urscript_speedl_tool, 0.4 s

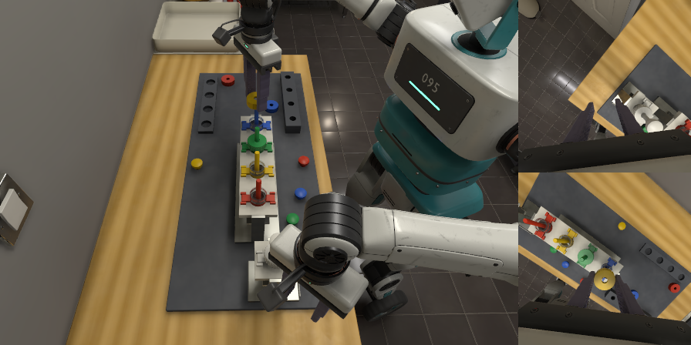R 3 537 643, 1 100 1, -48 -1 87, 46. L 85 582 176, 0 100 0, -76 0 65, 50. Base. Camera 777, 1 79 61, 100 -2 0

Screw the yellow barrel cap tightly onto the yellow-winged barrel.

speedl(in_tool([0.087, -0.166, -0.002, 0.02, 0.00, -0.72]), a=5) # right
rq_move(182) # right
speedl(in_tool([0.000, 0.000, 0.000, 0.00, 0.00, 0.00]), a=5) # left
rq_move(155) # left
set_base([0.000, 0.000, 0.000])
